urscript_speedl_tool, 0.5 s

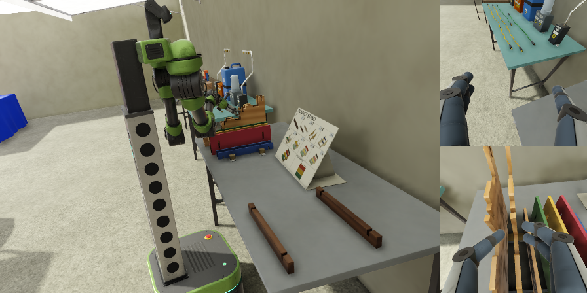R 50 490 1930, 76 62 18, 22 0 -97, 29, tips 0 -23 146, 12 22 147, -12 23 147. L -283 420 2107, 15 58 80, 98 0 -18, 126, tips 0 75 145, 12 -74 147, -12 -74 147. Base. Camera 692, -4 35 94, 99 12 0

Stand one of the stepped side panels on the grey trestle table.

speedl(in_tool([0.002, 0.000, 0.055, 0.00, 0.01, 0.00]), a=5) # right
rq_move(222) # right
set_thumb([0.000, 0.012, -0.002]) # right
set_index([0.000, -0.010, 0.000]) # right
set_middle([0.000, -0.012, -0.001]) # right
speedl(in_tool([0.000, 0.000, 0.000, 0.00, 0.00, 0.00]), a=5) # left
rq_move(0) # left
set_thumb([0.000, 0.000, 0.000]) # left
set_index([0.000, 0.000, 0.000]) # left
set_middle([0.000, 0.000, 0.000]) # left
set_base([0.000, 0.000, 0.000])
